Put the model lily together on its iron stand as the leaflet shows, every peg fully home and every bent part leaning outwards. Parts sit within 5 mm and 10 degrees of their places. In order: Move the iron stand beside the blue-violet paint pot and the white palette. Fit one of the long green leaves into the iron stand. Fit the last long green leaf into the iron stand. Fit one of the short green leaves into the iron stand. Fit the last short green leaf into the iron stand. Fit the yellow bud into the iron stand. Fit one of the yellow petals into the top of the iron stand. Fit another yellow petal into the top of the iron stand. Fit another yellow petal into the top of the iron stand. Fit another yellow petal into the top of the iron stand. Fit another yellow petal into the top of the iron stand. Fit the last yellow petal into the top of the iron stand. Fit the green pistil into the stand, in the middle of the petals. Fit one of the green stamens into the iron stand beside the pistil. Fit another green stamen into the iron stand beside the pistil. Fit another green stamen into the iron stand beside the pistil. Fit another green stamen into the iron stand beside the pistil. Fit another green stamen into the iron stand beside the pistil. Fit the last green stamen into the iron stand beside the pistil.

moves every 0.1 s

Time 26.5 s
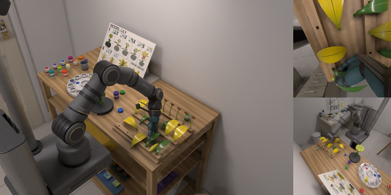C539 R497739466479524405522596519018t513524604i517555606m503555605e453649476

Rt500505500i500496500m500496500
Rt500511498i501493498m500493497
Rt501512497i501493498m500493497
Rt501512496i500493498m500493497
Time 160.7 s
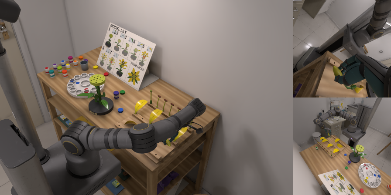C539 R517730457491599514406496465015t512527605i519556607m504554606e489672409

R470482509493513514500
R462480511490516518500
R457479512488519521500
R454479513486520523500
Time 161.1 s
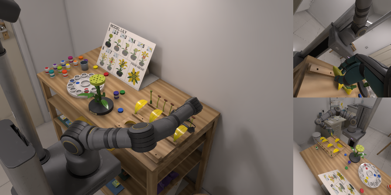C539 R505724461475597507404476483015t512527605i519556607m504554606e489670409

R454479514484521524500
R456478514482522525500
R459476515481522526500
R462474516481522526500e498499493
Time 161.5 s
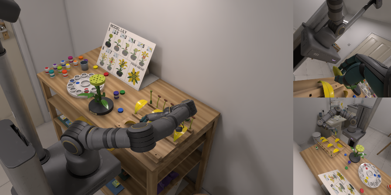C539 R490717465451587498413452511015t512527605i519556607m504554606e488669408

R466471518480522526500e497498493
R470470520480522526500
R474468521479521526500
R477467523479521527500
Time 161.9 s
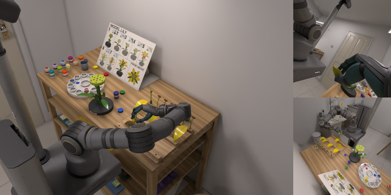C539 R480707471429570495435436541015t512527605i519556607m504553606e487668406

R481466525479520527500
R484465527479520527500
R488465528479520526500
R492465530478520526500
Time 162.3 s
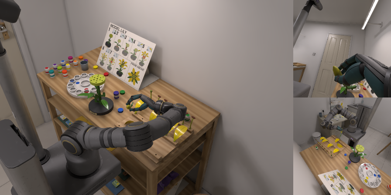C539 R475695480411546499465434567015t512527605i519556607m504553606e485665405

R495466531479519527500
R498468533479519527500
R500470534479518528500
R501472535479518528500
